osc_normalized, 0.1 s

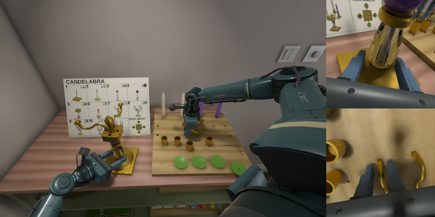R 440 -435 43, 4 4 -100, 82 -57 1, 24. L 502 -107 44, 28 -90 -33, -96 -29 0, 54. Base. Head -35 37. Camera 99 -50 567, 65 -46 -61, -58 -81 0

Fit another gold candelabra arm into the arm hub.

[0.000, 0.000, 0.000, 0.000, 0.000, 0.000, 0.99, 0.000, 0.000, 0.000, 0.000, 0.000, 0.000, 0.02, 0.000, 0.000, 0.000, 0.000, 0.000]
